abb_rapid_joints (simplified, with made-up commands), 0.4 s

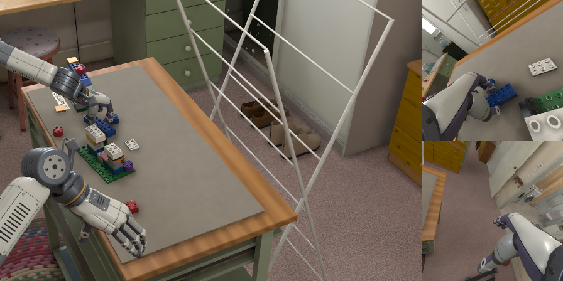R joints 94 30 -69 94 -118 95 -123, 615 -107 295, 0 0 -100, 100 0 0, 96, tips 15 -12 123, 21 106 124, 4 106 125, -13 107 122, -28 104 102. L joints 75 100 -97 104 48 -53 76, 402 634 30, 0 0 -100, -61 -79 0, 28, tips 15 -26 124, 24 -69 126, 6 -69 126, -10 -40 63, -21 -39 57. Torso joints 695. Base. Camera 855 -947 1214, -5 79 -61, 100 9 4
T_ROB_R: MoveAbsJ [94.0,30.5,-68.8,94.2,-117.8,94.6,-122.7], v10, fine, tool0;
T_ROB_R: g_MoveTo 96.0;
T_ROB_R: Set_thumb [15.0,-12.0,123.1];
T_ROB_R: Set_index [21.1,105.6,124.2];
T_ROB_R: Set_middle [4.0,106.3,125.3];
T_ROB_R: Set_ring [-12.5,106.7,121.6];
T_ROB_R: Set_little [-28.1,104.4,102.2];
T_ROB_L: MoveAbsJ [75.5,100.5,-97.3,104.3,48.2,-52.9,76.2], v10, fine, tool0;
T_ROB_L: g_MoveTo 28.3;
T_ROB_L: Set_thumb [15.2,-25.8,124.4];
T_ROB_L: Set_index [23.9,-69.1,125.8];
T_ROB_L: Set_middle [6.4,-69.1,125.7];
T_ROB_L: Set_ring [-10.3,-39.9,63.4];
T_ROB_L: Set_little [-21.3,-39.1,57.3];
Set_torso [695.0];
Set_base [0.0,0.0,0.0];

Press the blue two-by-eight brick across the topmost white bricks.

T_ROB_L: MoveAbsJ [75.6,100.7,-96.9,104.5,48.5,-53.3,75.7], v10, fine, tool0;
T_ROB_L: g_MoveTo 13.3;
T_ROB_L: Set_thumb [15.3,-31.3,123.6];
T_ROB_L: Set_index [23.8,-66.3,124.8];
T_ROB_L: Set_middle [6.3,-66.8,125.5];
T_ROB_L: Set_ring [-10.3,-40.5,61.8];
T_ROB_L: Set_little [-20.5,-39.6,56.1];
